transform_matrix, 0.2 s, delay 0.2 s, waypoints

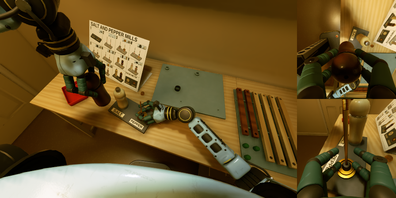R 376 80 70, 12 90 -41, 99 -13 0, 32, tips 19 -24 132, 19 24 131, -19 20 129, -19 -20 130. L 327 209 321, 0 -3 -100, 99 -13 1, 35, tips 19 26 131, 19 -26 131, -19 -26 130, -19 27 130. Base. Camera 122 10 608, 53 7 -84, 13 -99 0
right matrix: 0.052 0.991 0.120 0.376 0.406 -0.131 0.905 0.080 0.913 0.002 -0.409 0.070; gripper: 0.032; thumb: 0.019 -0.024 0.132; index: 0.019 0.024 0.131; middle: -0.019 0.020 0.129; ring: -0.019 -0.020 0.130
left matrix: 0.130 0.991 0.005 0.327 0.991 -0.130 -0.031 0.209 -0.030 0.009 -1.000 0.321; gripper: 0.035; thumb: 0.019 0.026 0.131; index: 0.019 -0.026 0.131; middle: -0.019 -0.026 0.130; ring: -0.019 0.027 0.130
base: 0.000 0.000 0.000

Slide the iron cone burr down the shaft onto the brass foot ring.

right matrix: 0.053 0.991 0.123 0.375 0.402 -0.134 0.906 0.074 0.914 0.001 -0.405 0.075; middle: -0.019 0.024 0.131; ring: -0.019 -0.024 0.131
left matrix: 0.130 0.991 0.005 0.327 0.991 -0.130 -0.031 0.209 -0.030 0.009 -1.000 0.322; gripper: 0.020; thumb: 0.018 0.017 0.129; index: 0.020 -0.011 0.127; middle: -0.018 -0.007 0.124; ring: -0.018 0.007 0.124
